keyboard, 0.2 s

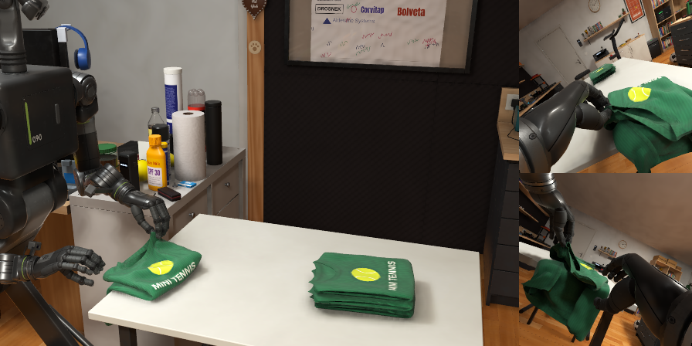R -416 708 1302, 85 52 1, 51 -84 -17, 49, tips 15 15 125, 21 79 125, 4 79 125, -13 79 122, -28 82 109. L -278 657 1424, 36 86 -35, -82 47 32, 0, tips 18 -48 121, 22 -59 126, 5 -54 124, -13 -51 122, -27 -53 110. Base. Camera 1531, 0 32 95, 100 0 0

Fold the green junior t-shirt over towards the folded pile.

R> d7 f3 k1 l2
